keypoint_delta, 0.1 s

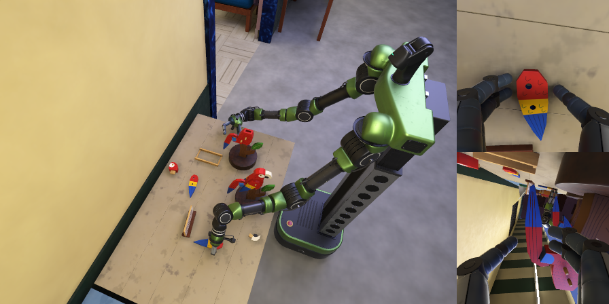R 38 1243 1002, -31 0 -95, 90 32 -30, 44, tips 0 -31 146, 12 29 146, -12 30 147. L -22 1349 396, 0 100 0, -32 0 -95, 58, tips 0 38 145, 12 -37 147, -12 -37 147. Base. Camera 1366, 2 82 58, 100 -2 0

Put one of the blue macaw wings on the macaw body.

R500500500495499501503501498t500499500i500501500m500500500 L500501501502500506498500492t500495500i500505500m500505500 B500500500
